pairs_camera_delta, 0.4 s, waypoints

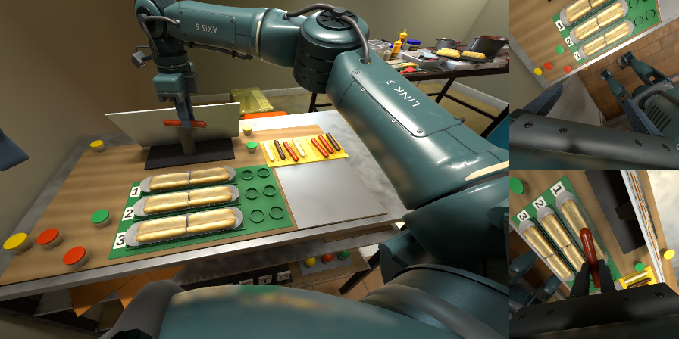R -166 -121 495, 1 72 69, 10 -69 72, 17. L -258 -34 183, 1 72 70, 87 34 -36, 110. Base. Head -24 44. Camera 477, 0 -72 -70

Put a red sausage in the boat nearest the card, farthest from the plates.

R: position x=-78 y=+93 z=+47 rotation rx=+0.2 ry=-11.2 rz=-10.6 grip=-1 | L: position x=+0 y=+0 z=+0 | base forward=+0 left=+0 turn_left=+0.0
